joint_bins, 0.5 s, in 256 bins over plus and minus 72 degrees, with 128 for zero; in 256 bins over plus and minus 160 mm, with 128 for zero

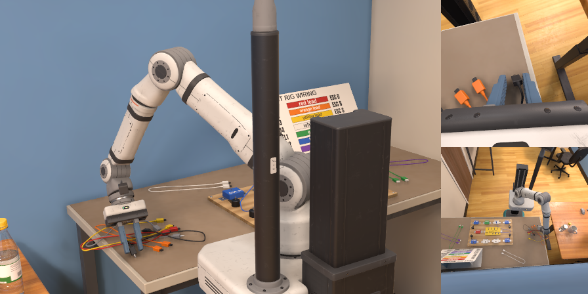R joints -31 48 102 22 64 20, 390 288 846, -60 4 -80, 8 100 -1, 27. Torso joints 514. Base. Camera -1044 737 1576, 85 -43 -29, -46 -89 -3

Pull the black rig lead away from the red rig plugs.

130 112 124 114 139 131 26 128 128 128 128
